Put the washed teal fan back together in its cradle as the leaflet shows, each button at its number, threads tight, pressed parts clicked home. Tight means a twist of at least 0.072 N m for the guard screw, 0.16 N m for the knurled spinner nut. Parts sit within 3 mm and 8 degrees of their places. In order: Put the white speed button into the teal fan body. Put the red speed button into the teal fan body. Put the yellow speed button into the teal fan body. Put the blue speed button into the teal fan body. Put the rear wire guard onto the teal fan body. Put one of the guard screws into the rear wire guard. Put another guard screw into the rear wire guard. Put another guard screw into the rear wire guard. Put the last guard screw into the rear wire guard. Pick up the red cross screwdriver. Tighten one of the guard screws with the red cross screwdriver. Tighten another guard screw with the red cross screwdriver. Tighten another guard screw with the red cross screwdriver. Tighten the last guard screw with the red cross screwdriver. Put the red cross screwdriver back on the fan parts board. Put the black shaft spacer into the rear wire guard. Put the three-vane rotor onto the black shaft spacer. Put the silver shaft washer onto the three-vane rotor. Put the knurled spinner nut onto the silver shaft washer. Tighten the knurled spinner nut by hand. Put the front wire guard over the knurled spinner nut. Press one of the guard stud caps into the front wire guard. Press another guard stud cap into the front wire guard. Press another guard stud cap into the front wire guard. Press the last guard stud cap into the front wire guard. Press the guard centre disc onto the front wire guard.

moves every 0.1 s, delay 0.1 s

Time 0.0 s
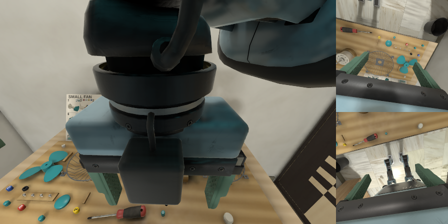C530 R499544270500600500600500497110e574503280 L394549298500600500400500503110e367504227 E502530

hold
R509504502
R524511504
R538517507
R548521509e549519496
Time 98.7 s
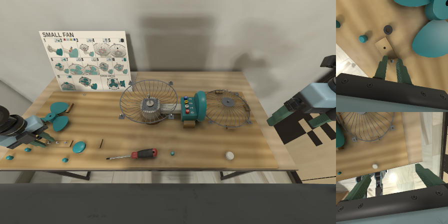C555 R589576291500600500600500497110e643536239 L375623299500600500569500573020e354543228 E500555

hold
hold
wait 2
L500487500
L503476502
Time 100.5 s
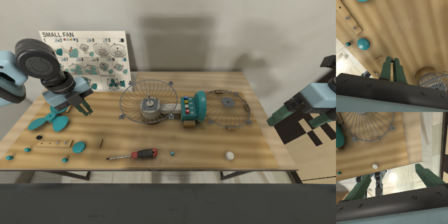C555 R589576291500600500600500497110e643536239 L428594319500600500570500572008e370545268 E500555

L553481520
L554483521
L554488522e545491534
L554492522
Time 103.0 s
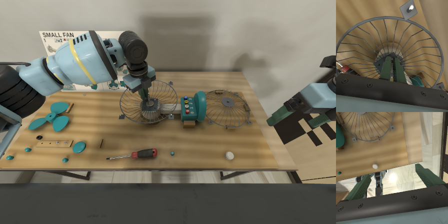C555 R589576291500600500600500497110e643536239 L476600340500600500571500571008e411548298 E500555

L500505500
L500505500
L500506500
L501506500
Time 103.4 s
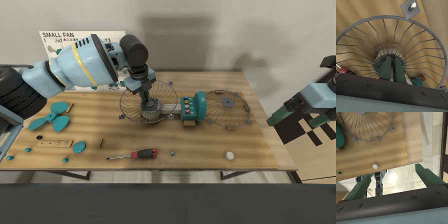C555 R589576291500600500600500497110e643536239 L476603340500600500571500571008e411550298 E500555

L500500500
hold
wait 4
L500500500500500500512
L500500499
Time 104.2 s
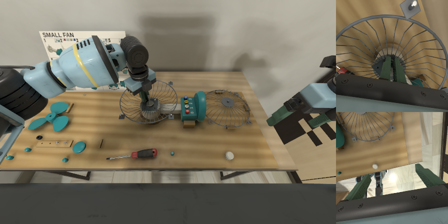C555 R589576291500600500600500497110e643536239 L476603340500600500571500571008e412550298 E500555

hold
hold
hold
hold
L500490500
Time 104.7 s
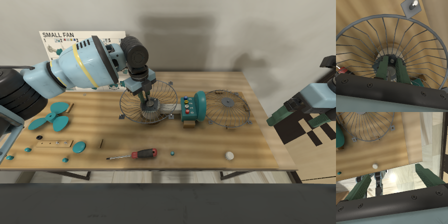C555 R589576291500600500600500497110e643536239 L476603340500600500571500571020e411550297 E500555

L499479500
L493468497
L483464492500500500503
L467473484
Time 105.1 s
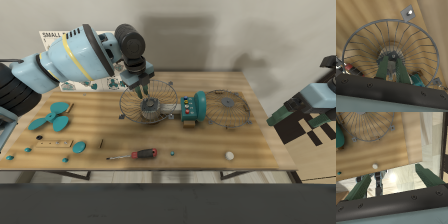C555 R589576291500600500600500497110e643536239 L474593339500600500571500570022e410547297 E500555

L454489477e455494479
L448499474
L447501474
L449507474
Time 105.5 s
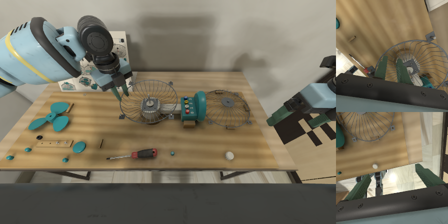C555 R589576291500600500600500497110e643536239 L455588330501600501571499571023e393544289 E500555

L449512474
L450517475
L451520475e464501457
L451521475
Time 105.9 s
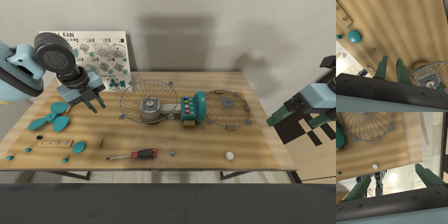C555 R589576291500600500600500497110e643536239 L433594319501600500571499570023e374546273 E500555

L452521476
L452521476
L452521476
L452521476
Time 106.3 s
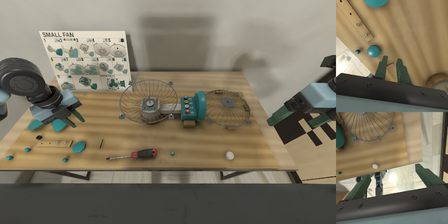C555 R589576291500600500600500497110e643536239 L412603309501600500571499570023e361546254 E500555

L455520477
L460518480
L466515483
L473511487
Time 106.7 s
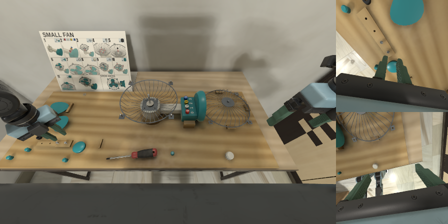C555 R589576291500600500600500497110e643536239 L393611300500600500571500570023e355544235 E500555

L480508490
L489505495
L496502498
hold
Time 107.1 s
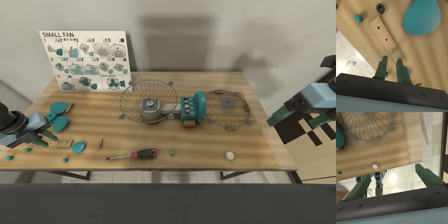C555 R589576291500600500600500497110e643536239 L386614296500600500571500570023e354542228 E500555

hold
L497509504
L494517508
L495520506
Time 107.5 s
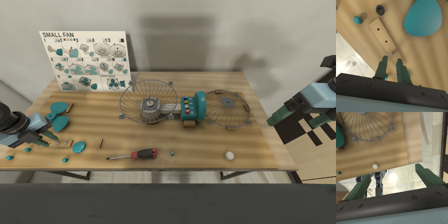C555 R589576291500600500600500497110e643536239 L385615297500600500571500570023e354542229 E500555

L497518503
L498511501
hold
hold
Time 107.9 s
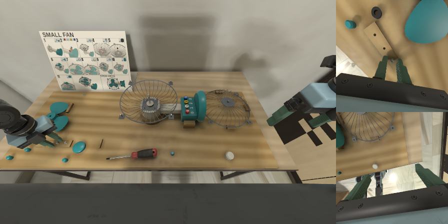C555 R589576291500600500600500497110e643536239 L383623299500600500571500570023e354544231 E500555

hold
L501500500500500500477
hold
L500500500
hold
